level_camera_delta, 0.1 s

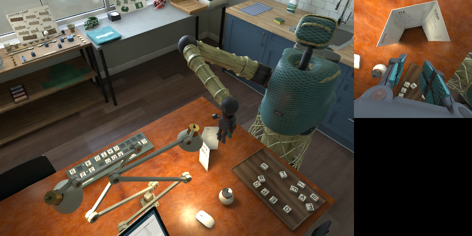R 231 1045 893, -1 100 1, 73 0 69, 43. Base. Camera 1301, -2 71 71, 100 3 0

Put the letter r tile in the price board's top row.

R549528475499482499500 B500500500
